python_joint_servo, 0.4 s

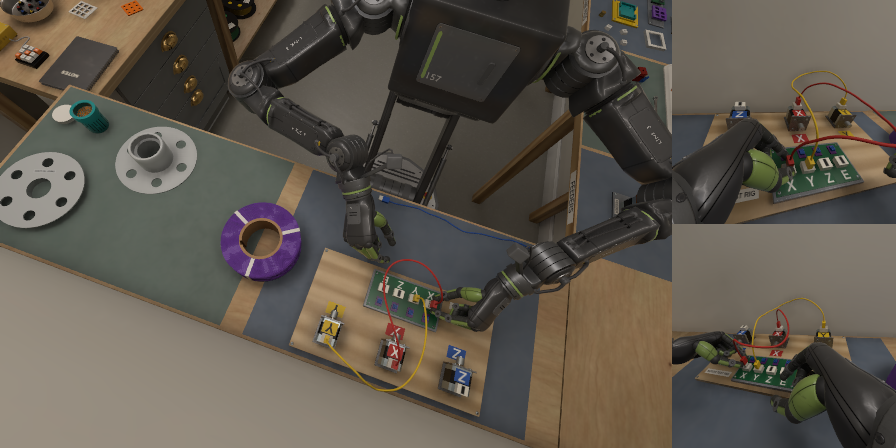R joints 57 44 -65 120 39 -52 94, 488 -17 90, 6 72 -70, 100 -4 5, 13, tips 15 27 124, 15 67 125, 6 43 74, -10 40 66, -21 39 60. L joints 74 55 -87 103 59 -29 82, 557 123 56, 7 -70 -71, -100 -9 -1, 2, tips 14 -35 125, 15 -60 127, 7 -45 63, -10 -43 56, -22 -41 51. Torso joints 371. Base. Camera 703 -105 717, -35 -5 -94, -33 94 7
right.servo_j([1.003, 0.761, -1.136, 2.090, 0.677, -0.903, 1.644])
right.gripper.move(0.013)
right.move_thumb(0.015, 0.027, 0.124)
right.move_index(0.015, 0.067, 0.125)
right.move_middle(0.006, 0.043, 0.074)
right.move_ring(-0.010, 0.040, 0.066)
right.move_little(-0.021, 0.039, 0.060)
left.servo_j([1.293, 0.955, -1.513, 1.804, 1.031, -0.503, 1.434])
left.gripper.move(0.002)
left.move_thumb(0.014, -0.035, 0.125)
left.move_index(0.015, -0.060, 0.127)
left.move_middle(0.007, -0.045, 0.063)
left.move_ring(-0.010, -0.043, 0.056)
left.move_little(-0.022, -0.041, 0.051)
torso.move(0.371)
base.move(0.000, 0.000, 0.000)

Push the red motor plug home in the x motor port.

right.servo_j([1.004, 0.762, -1.136, 2.087, 0.681, -0.901, 1.641])
right.move_ring(-0.010, 0.040, 0.065)
left.servo_j([1.277, 0.947, -1.513, 1.793, 1.016, -0.495, 1.438])
left.gripper.move(0.000)
left.move_thumb(0.015, -0.051, 0.119)
left.move_index(0.018, -0.043, 0.121)
left.move_little(-0.021, -0.041, 0.051)
